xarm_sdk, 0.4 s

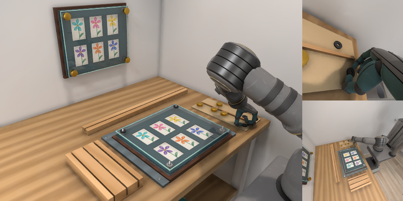R 344 -225 3, 0 0 -100, -59 -81 0, 9, tips 14 24 90, 15 55 91, 5 37 62. Base. Camera 12 585 511, 64 -62 -45, -68 -73 2
arm.set_servo_cartesian([343.6, -224.7, 3.4, 180.0, 0.2, -36.2])
arm.set_gripper_position(97)
arm.move_thumb(14.5, 24.1, 90.4)
arm.move_index(14.5, 55.1, 91.2)
arm.move_middle(5.5, 36.6, 61.9)
base.move(0.0, 0.0, 0.0)

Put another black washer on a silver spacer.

arm.set_servo_cartesian([344.3, -224.1, 2.3, 179.9, 0.2, -36.2])
arm.set_gripper_position(61)
arm.move_thumb(14.4, 26.0, 89.6)
arm.move_index(14.7, 51.5, 90.3)
arm.move_middle(5.5, 36.6, 58.9)
base.move(0.0, -0.1, 0.0)
